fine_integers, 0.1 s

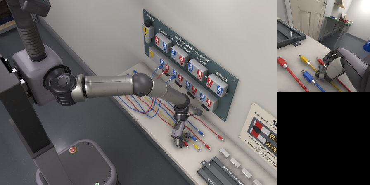R 428 -473 -1, 10 -52 -85, -98 -19 0, 11, tips 15 23 90, 14 56 92, 6 37 62, -9 34 55. Base. Camera -143 -952 1269, 36 52 -77, 80 -60 -4
42848,-47349,-81,20964,-17349,6070,1064,1450,2305,9000,1430,5576,9204,557,3683,6187,-854,3379,5518,0,0,0

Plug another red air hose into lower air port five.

42836,-47374,-165,20974,-17346,6070,655,1450,2705,9100,1530,4975,9204,556,3696,6191,-856,3380,5499,0,2,0
